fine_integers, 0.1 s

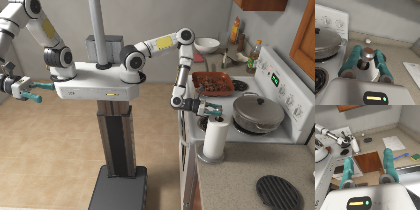R 431 -66 1415, 7 98 -19, 100 -6 8, 72. L 221 586 1204, 17 98 -7, 99 -17 0, 28. Camera 1064 344 1838, -81 -4 -59, -5 100 0
43104,-6572,141517,-13702,-13769,-12151,7200,22073,58616,120354,-13899,-11716,-12978,2812

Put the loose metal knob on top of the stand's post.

43125,-6533,141540,-13693,-13768,-12156,7200,22155,58643,120242,-13931,-11729,-12955,39
